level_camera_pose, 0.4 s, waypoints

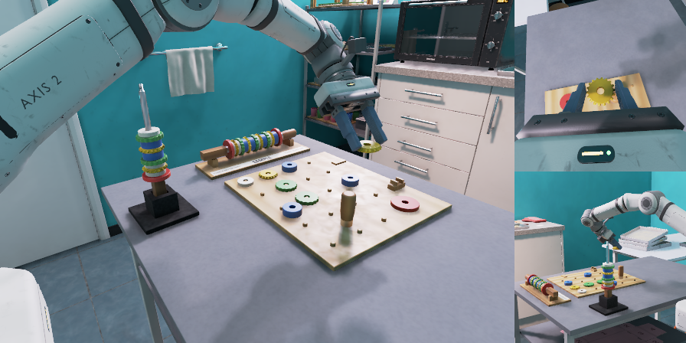R 196 210 579, 31 71 -63, -90 1 -43, 50. Base. Camera 389, -2 42 91, 100 4 0
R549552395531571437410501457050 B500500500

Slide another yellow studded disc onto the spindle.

R514536400538571441416500446040
